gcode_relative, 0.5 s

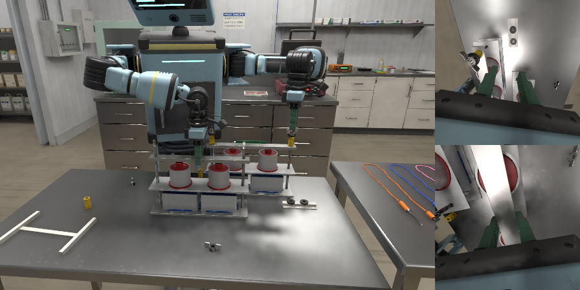R 413 12 199, -1 0 -100, 96 -28 -1, 32. L 432 340 307, 0 0 -100, 84 -54 0, 38. Base. Camera 1306 -106 587, -92 19 -35, 20 98 0

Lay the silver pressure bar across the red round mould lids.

T1 G91 G1 X-0.4 Y0.6 Z-9.3 A0.0 B0.0 C0.0 S43.7
